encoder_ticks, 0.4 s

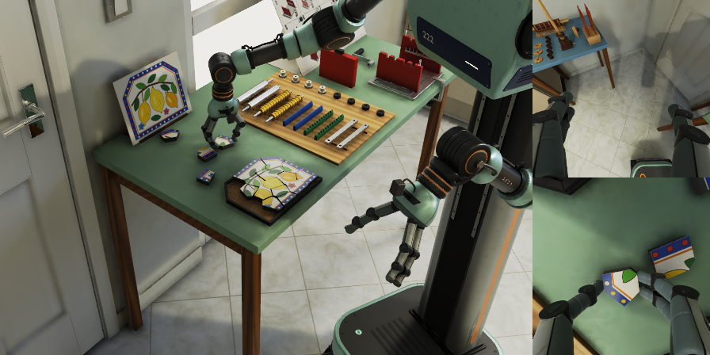R joints 5 38 64 40 -75 -12, 406 -539 21, 0 0 -100, 100 -7 0, 46, tips 0 -32 146, 12 29 147, -12 32 146. L joints -11 6 140 3 -83 89, 470 249 299, 71 1 -70, -6 -100 -8, 126, tips 0 75 145, 12 -74 147, -12 -74 147. Torso joints 859. Base. Camera 1039 883 1130, -37 -68 -63, -88 47 2
2109,2483,2776,2500,1197,1910,46,0,-32,146,12,29,147,-12,32,146,1921,2116,3641,2081,1101,3061,126,0,75,145,12,-74,147,-12,-74,147,859,0,0,2048

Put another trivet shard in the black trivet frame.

2103,2490,2791,2505,1188,1918,28,0,-19,143,12,21,145,-12,22,145,1920,2117,3642,2081,1101,3061,126,0,75,145,12,-74,147,-12,-74,147,859,0,0,2048
